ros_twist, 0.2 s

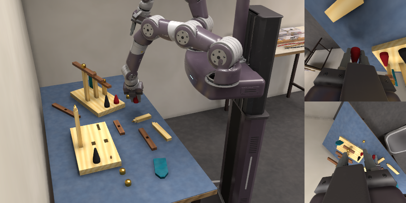R 353 -397 364, 28 -20 -94, -89 31 -33, 48. L 379 -209 72, -13 -44 -89, 98 -21 -4, 29. Base. Camera 436 1234 845, -9 -87 -48, -99 10 -1

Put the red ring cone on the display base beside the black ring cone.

right_twist: {linear: {x: 0.000, y: 0.000, z: 0.000}, angular: {x: 0.00, y: 0.00, z: 0.00}}
right_gripper: {position: 0.048}
left_twist: {linear: {x: 0.122, y: 0.122, z: 0.044}, angular: {x: -0.24, y: 0.15, z: 0.66}}
left_gripper: {position: 0.019}
cmd_vel: {linear: {x: 0.000, y: 0.000}, angular: {z: 0.00}}
